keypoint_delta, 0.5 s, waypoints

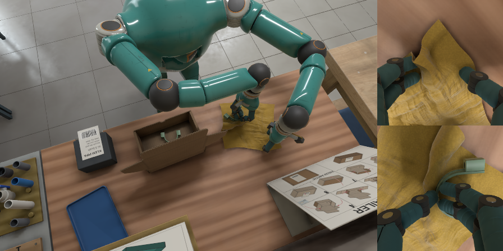R 216 830 358, -4 98 -19, -64 12 76, 0, tips 0 -10 146, 12 7 145, -12 5 145. L 324 849 265, 0 100 1, -52 1 -86, 48, tips 0 32 145, 12 -32 146, -12 -33 146. Base. Camera 1646, 1 93 36, 100 -1 0

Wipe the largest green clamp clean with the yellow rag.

R495516512496497491491498498t500523487i500485493m500486493 L504514500495499494499500502t500502501i500500501m500501501 B500500500
